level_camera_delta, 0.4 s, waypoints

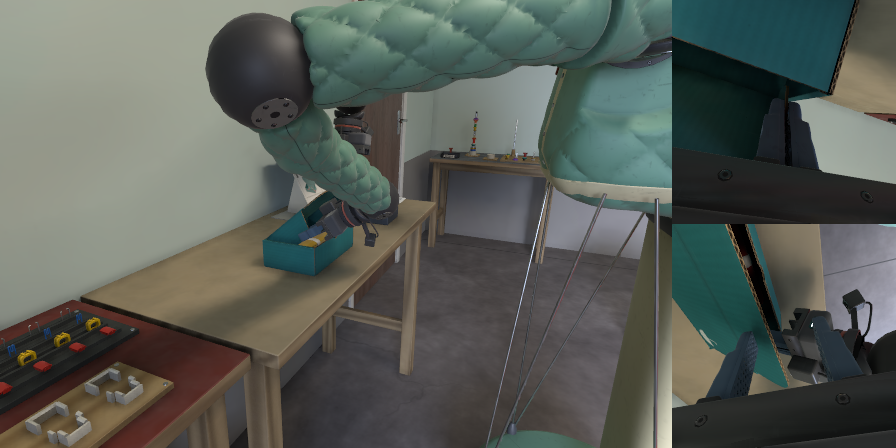R 17 216 1022, -9 98 -18, 90 0 -43, 51. L -72 327 966, -79 51 34, -34 10 -93, 2. Base. Camera 1202, 0 30 96, 100 0 0

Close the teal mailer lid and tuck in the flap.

L500500500501500500549 B500500500
